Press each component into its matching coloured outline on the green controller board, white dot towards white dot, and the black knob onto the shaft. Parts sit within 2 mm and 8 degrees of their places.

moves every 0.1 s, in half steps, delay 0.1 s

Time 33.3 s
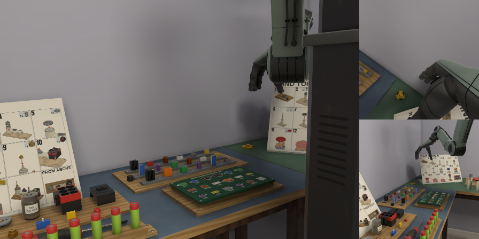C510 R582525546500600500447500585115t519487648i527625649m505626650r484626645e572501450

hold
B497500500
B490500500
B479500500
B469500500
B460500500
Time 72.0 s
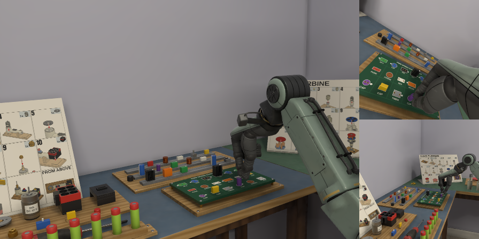C510 R544570450494599509469490594000t519546649i523561650m508553584r487549575e584572358

R459484544498528498500i497520500
R451490551498540498500i499508499
R446494557500548498500i500501499
R444498557500550500500t501500500
R444502557500550500500
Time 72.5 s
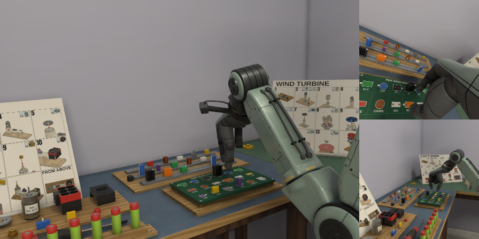C510 R533565462498600508499492600018t519530648i520582650m508553590r487549579e573568373

R446504557500550498500
R448504557500550498500
R451504555500550500500
R453506551500548500500t500500501
R455506547500542500500
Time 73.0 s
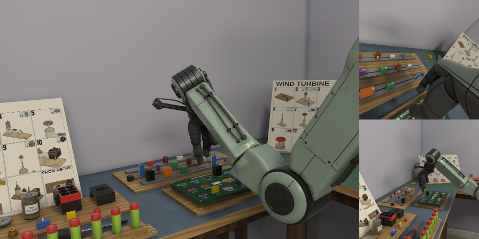C510 R519566477502600507541493591018t520530648i520582650m508553590r487549579e554557390

R459506544500538500500
R464508540500536502500t500501500
R466508536500532502500
R468508534500528500500
R470508532500526500500
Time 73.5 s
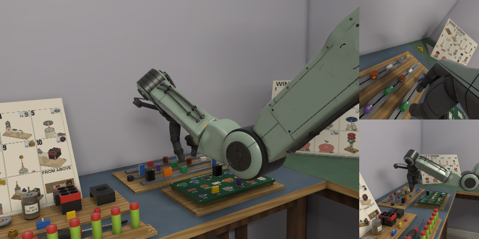C510 R507568490504600505575494566017t520531649i520582650m508553590r487549579e539541403

R472508530500522502500
R476506527500518502500
R481506523500516500500
R481508523500514500500
R481510519500510502500
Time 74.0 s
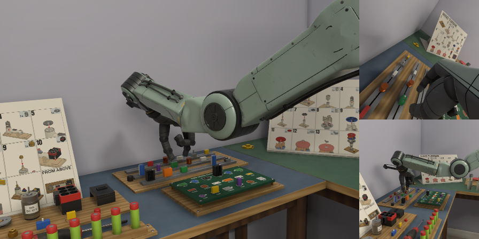C510 R500570498505600504587494549017t520531649i520582650m508553590r487549579e530524414

R485514515500506502500
R494512508
R498504502
hold
hold
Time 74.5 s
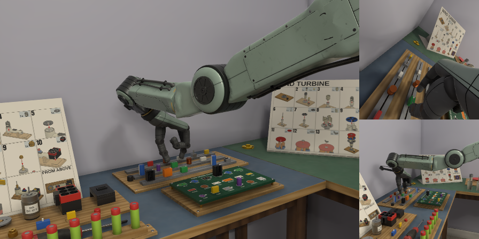C510 R497573501505600503590494544017t520531649i520582650m508553590r487549579e526513418

R500502500
R500510500
R500518500502498500500t500502500i500499500
R500520500t500505500i500496500
R498518500t500505500
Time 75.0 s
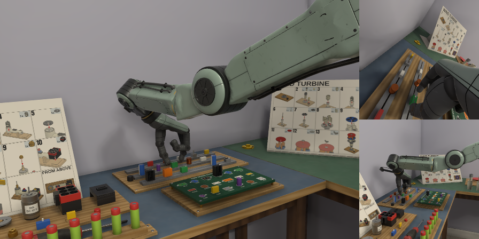C510 R497576501505600504589494545016t520532649i520582650m508553590r487549579e526514418

Rt500505500i500496500
R500502500t500504500i501496500
Rt500505500i501496500
Rt499505500i500496500
Rt500502499i500498499
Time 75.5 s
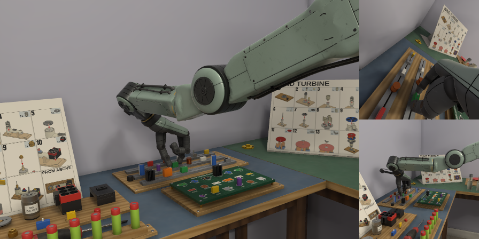C510 R497577502505600504589494545007t520539649i521576651m508553590r487549579e526513418

Rt501506498i501493498m500500497r500500498
Rt502511496i502488496m500499496r500500496
Rt501512496i502487496
R500498500t501512496m500500496r500500497
R500490500m500500496r500500497e498484502
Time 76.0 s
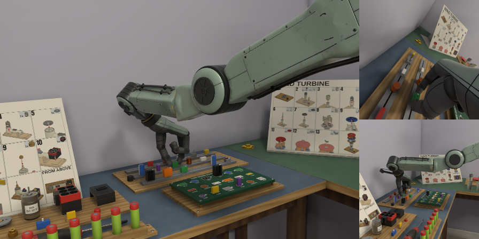C510 R497578502505600504589494545004t520540648i521575650m508552586r487549575e526513418

R500476500m500500496r500500497e498468502
R500460500t501512497m500500496r500501497e498458502
R500450498m500500496r500501497e500456500
R500444500e500456500
R500448500m500501497r500501497e500456500
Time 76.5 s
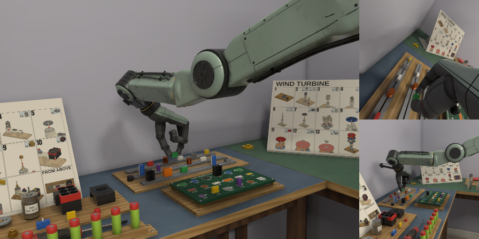C510 R497568502505600504589494545004t520540648i521575650m509552579r487550571e526505418

R502454498e500456500
R502458498e500454502
R500466500m500501498r499501499e498450502
R500482500500500500500e498466504
hold
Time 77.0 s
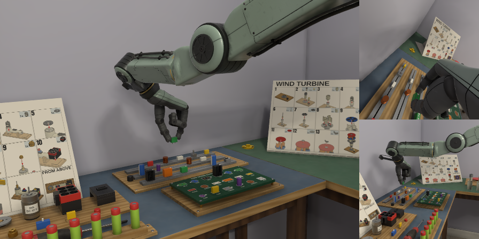C510 R497556502505600504589494545005t520540648i521575650m509554576r486551568e526493418

hold
hold
hold
hold
R500496494500494500500
R501494486500488500500
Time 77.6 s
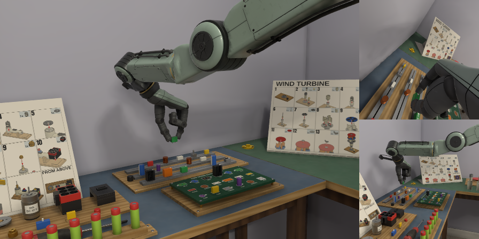C510 R497556501505600504589494545005t520540648i521575650m509554575r486552568e526491418

R503498480500480500500
R503500480500474500500
R505504480500468500500
R503504480500462500500
R505506478500456500500
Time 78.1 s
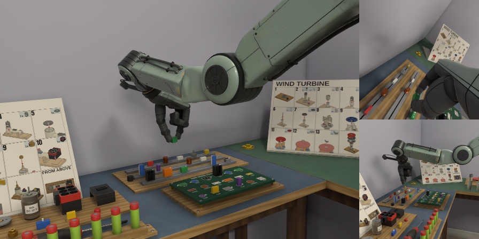C510 R497556497504600505578494563005t520540648i521575650m509554575r486552568e532510409

R505506476500452500500
R506506474500450500500
R503506476500448500500
R505508476500448500500
R505508476500448500500
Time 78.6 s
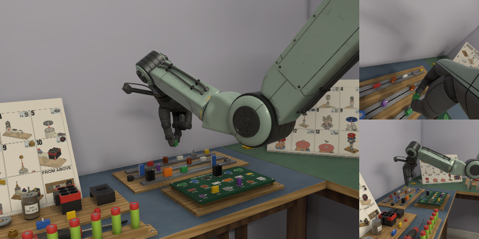C510 R498557491502600506546494588005t520540648i521575650m509554575r486552568e544527397

R503508476500448500500
R503506476500448500500
R505508478500448502500
R505508478500448502500
R505508478500448500500
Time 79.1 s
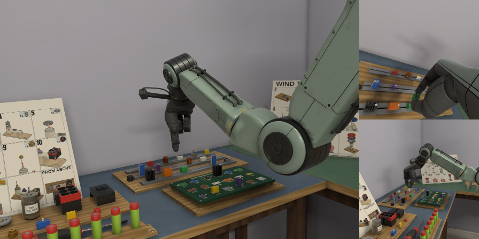C510 R499559484499600506492494600005t520540648i521575650m509554575r486552568e556537389

R503508476500448500500
R503508476498448502500
R505508478498448502500
R505508478498448500500
R505508478498446500500
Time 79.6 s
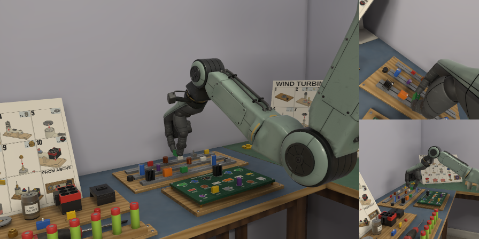C510 R500561478496600505450494586005t520540648i521575650m509554575r486552568e565541386

R503508478500446502500
R503510478500448502500
R505510478498448500500
R505510478498448500500
R503510478498448500500
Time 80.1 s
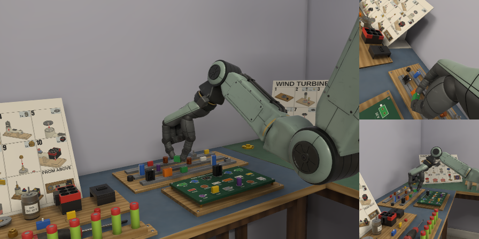C510 R501564472494600503414493551005t520540648i521575650m509554575r486552568e569541388

R503510476498448500500
R505508478498448500500
R505510476498448498500
R503512476498448498500
R503514476498448500500
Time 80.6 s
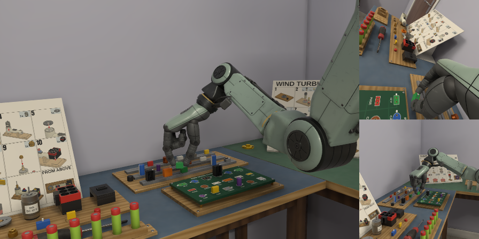C510 R502566464494600500400494498005t520540648i521575650m509554575r486552568e568537395

R503512476498452500500
R503512476498460500500
R503512480500470500500
R503516484500482498500
R501516490
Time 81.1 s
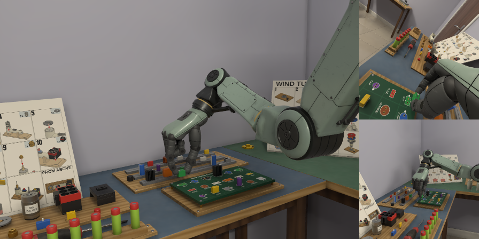C510 R503570458494600497409494458005t520540648i521575650m509554575r486552568e566534401

R500510496
R500504498500500500500
hold
hold
R500504500
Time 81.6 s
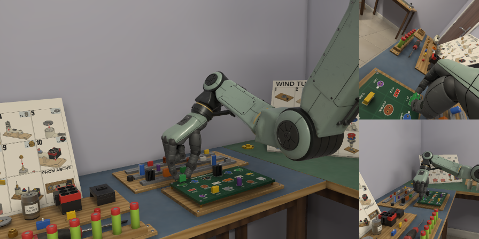C510 R503572457495600497411494455005t520540648i521575650m509554575r486552568e565534400

R502508502500500498500
R502508500
R500506500
R498506500
R500506500
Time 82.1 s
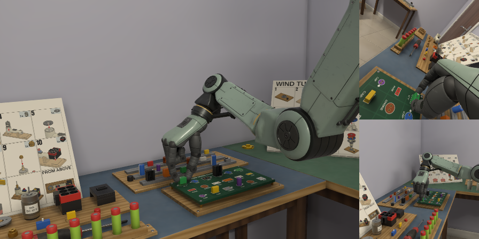C510 R504574457496600497411495455005t520540648i521575650m509554575r486552568e565534400

hold
hold
hold
R500500500500502500500t503516495i502484495m500500501
R500502500500506500500t504530488i505472489m500499502r501499501
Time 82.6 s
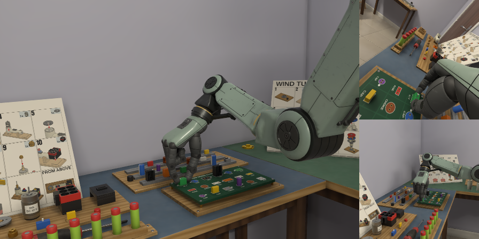C510 R504575457496600497411495455005t520540648i521575650m509554575r486552568e565534400

R500508500t506542480i508460480
R500514498
R500522498i505459479m500501499r500501499
R500528500i507460479
R498532500t506541480
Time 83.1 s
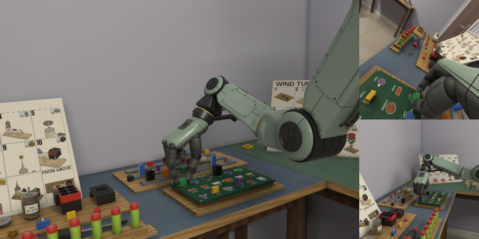C510 R504576457495600497410495458003t519542648i522574650m509554576r487551568e566535399

R498536500
hold
R498534500
R498524500
R498512498
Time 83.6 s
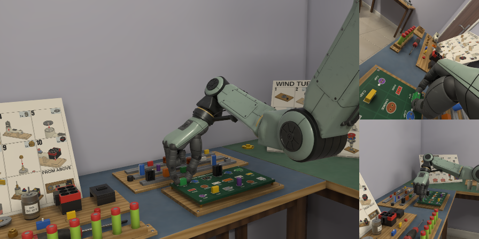C510 R504576457495600497410494457003t519542648i522574649m509554576r487552567e566535399

R498504500
R498500500
R498498500
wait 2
Rt503522492i503478492
R500500500t499500500i500499500
Rt500499500i500501500
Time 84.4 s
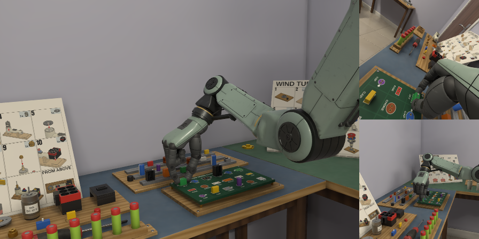C510 R504575457496600497410495458004t519541648i522574649m509554576r487552567e566535399

hold
Rt500500499i500500499
Ri500500499
Rt500496500i499504500m500500501r500500501
Rt501493500i499506500m500499506r500498505
Rt501494501i499505501m500498509r500497508
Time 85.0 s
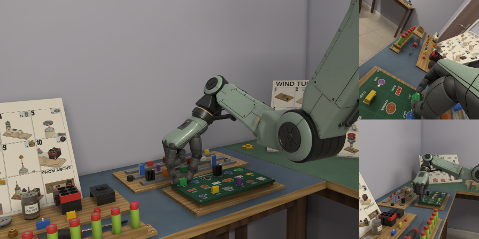C510 R504575457496600497410495458009t518537648i521577649m509554576r487552568e566535399

Rt501497501i500501501m499498509r500497508
Rm499500506r500499506
Rt500501500i500497500m500500503r500500504
R500496500m500500503
R500488500m500500502
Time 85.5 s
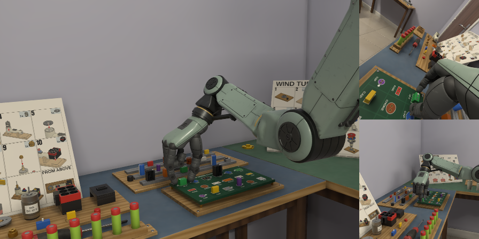C510 R504575457496600497410495458016t519532649i521581650m508552587r487548578e566535399

R500474504r500500501
R499458510
R500452532t500499500i499502500
R502458564500498500500
R503478580
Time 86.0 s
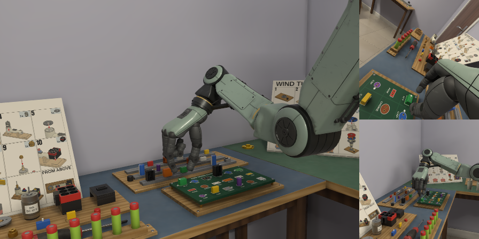C510 R504567460496600497410495458015t519532649i520580650m508552589r487548580e565532403

R501502580t500499500
R500516574500498500500
R500520564
R501522554502500502500
R501526548
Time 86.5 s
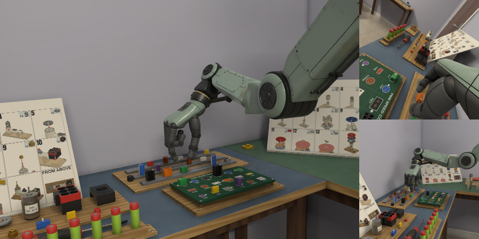C510 R504566479496600496410494456017t519531649i520581650m508552589r487548580e561516421

R502526536
R501524520
R500516508
hold
hold
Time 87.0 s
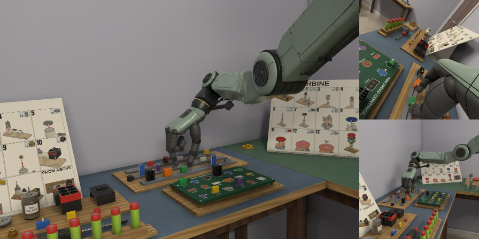C510 R504573489495600496411494456017t519531649i520581650m508552589r487548580e560506429

R500510500502498500500
R502520500t500502500i500497500
R500520500t500505500i501494500
R500516498t500505500i501494500
Rt500505500i501494500
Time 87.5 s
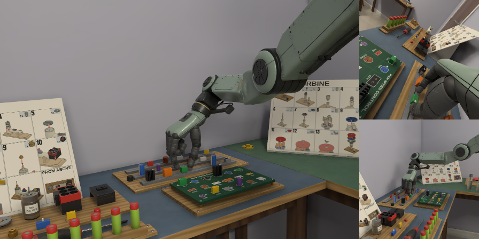C510 R504577489495600497411494455013t519533649i520579650m508552589r487548580e560505429

R500502500t500504500i500494500
Rt500504500i500494500
Rt501504499i501495499r500500499
R500494500t501509497i502491496m500500497r500500497
R502484500500502500500t501513496i502488495m500500496r500500496
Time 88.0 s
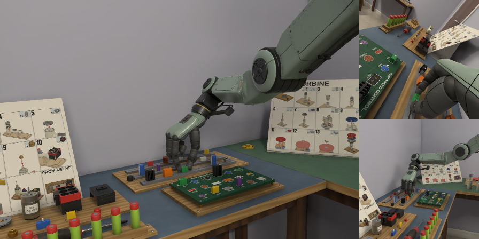C510 R504577489495600497411494455007t519537649i521573651m508552589r487548580e560505430

R508476498500508500500m500500496r500500496
R516472497500514500500t501513496i502488496m500500496r500500497
R518476497500526500500m500500496r500500497
R520484495500536500500m500500496r500500497
R522492495500542500500m500500496r500501497
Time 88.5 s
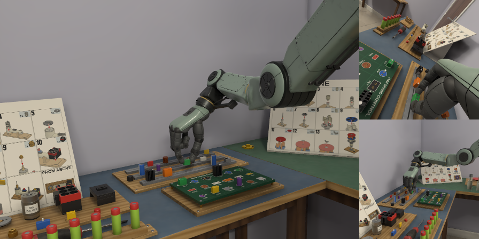C510 R507571489495600498406494466005t519538648i522572650m508552583r487549574e564514424

R522494495500548500500m500500496r500501497
R522494495500552500500
R522494495500552500500m500501497r500501497
R522496495500550500500
R522498495500552500500
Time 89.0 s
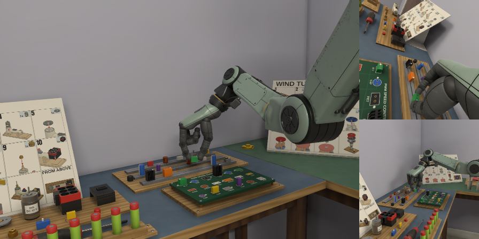C510 R513569488494600500400494506006t519538648i522572650m508553578r487550570e571530408

R522498497500552500500m500501499r500502499
R520498497500550500500
R520498495500550500500
R520500495500552498500
R518500495500552498500
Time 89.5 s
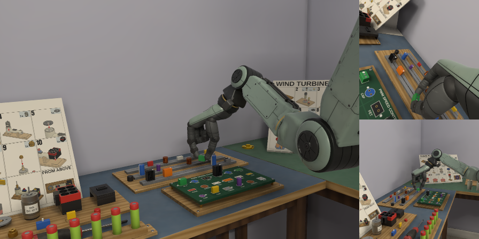C510 R519568487495600503415494553006t519538648i522572650m508554576r487552567e574539394

R520500497500552498500
R520500497500550500500
R520500495500550500500
R518500495502552498500
R518500497500552498500
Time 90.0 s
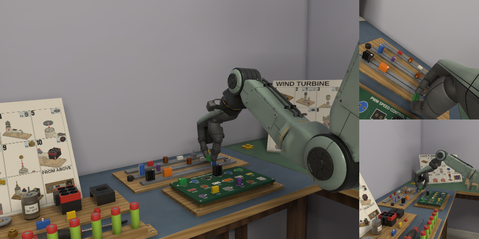C510 R525568486497600504455494589006t519538648i522572650m508554576r487552567e574544384

R518500497500552498500
R520502497500552498500
R520502495500550498500
R520502495500550498500
R520502497498552500500
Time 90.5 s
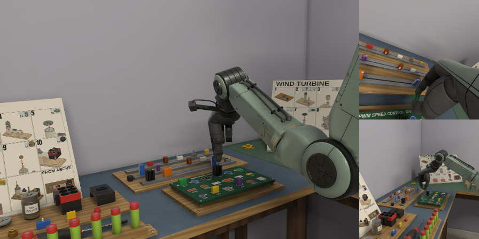C510 R531568485499600506499494600006t519538648i522572650m508554576r487552567e572544380

R520502497498552500500t502513497
R520502497498552498500
R520504497498552498500
R520504497500552498500
R520502495500550498500
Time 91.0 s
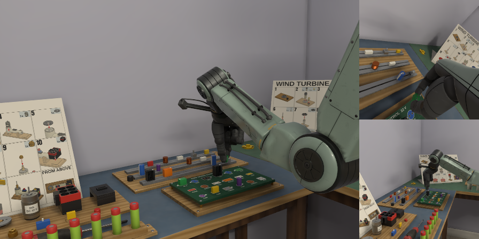C510 R537569484502600505551495586006t520538649i522572650m508554576r487552567e567542384

R522504495498550498500
R522504497498548500500
R520506499498542500500
R520506497498534500500
R516510497500522498500
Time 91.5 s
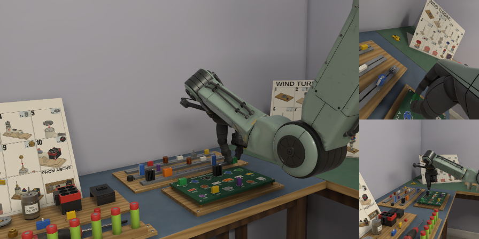C510 R543570483504600503584495554006t520538649i522572650m508554576r487552567e562538391

R512516497500510498500
R506512498498504500500
hold
hold
hold
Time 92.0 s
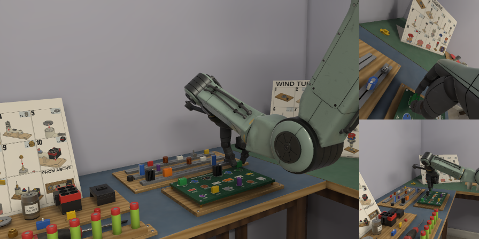C510 R546573482505600502589495545006t520538649i522572650m508554576r487552567e562537392

R500502502498500502500
R502504502496502504500
R502506502
R500506500
R498506500
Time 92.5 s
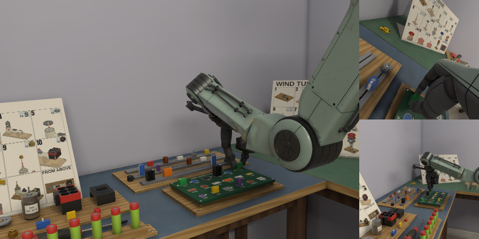C510 R546574483503600500590497544006t520538649i522572650m508554576r487552567e562537393

R498506500
R500504500
hold
hold
hold
R500500500500502500500t504524492i503478492m500499502r500499501
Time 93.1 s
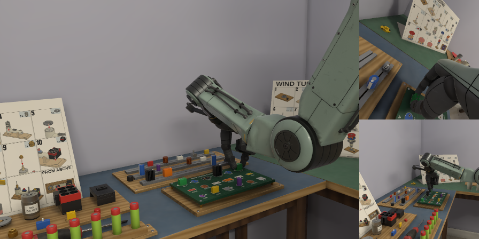C510 R546575483503600500590497544006t520538649i522572650m508554576r487552567e562537393

R500502500500504500500t506537484i506465484r500499502
R500506500500504500500t506543480i508460479m500500501r500499501
R500512500i508459479m500500499
R500520500t506542480r500500499
R500528498m500500499
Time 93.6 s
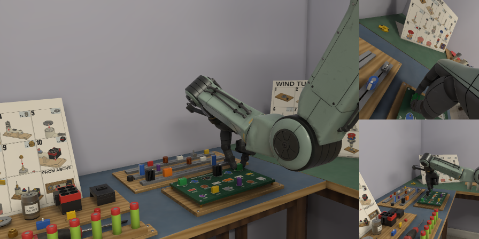C510 R546575483503600501591497542004t520539648i521572650m508554577r487551569e561536394

R500532498t505541480i508458477r500501499
R502534500
R502534500
R502532500
R502522500
R502512500
